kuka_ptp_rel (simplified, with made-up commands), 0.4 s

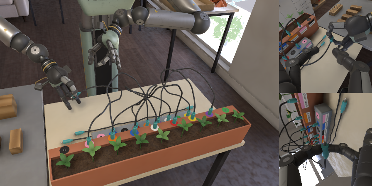R joints 69 84 -120 131 16 -18 -108, 478 -236 124, 73 46 -50, -51 -12 -85, 7, tips 0 -14 128, 23 87 141, 0 11 129, -23 83 143. L joints 61 26 -87 135 -26 -65 167, 412 -138 230, 58 -66 -48, -81 -55 -21, 27, tips 0 24 145, 23 -102 129, 0 -21 146, -23 -102 129. Torso joints 744. Base. Camera 1162 -278 711, -70 32 -64, 36 93 7

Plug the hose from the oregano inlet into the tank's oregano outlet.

R: PTP_REL {A1 -6.65, A2 -4.74, A3 -3.06, A4 -9.78, A5 21.37, A6 22.25, A7 -11.12}
R: GRIP(0.0)
L: PTP_REL {A1 -1.89, A2 -6.04, A3 -10.91, A4 -8.38, A5 34.75, A6 -0.66, A7 -18.11}
L: GRIP(26.8)
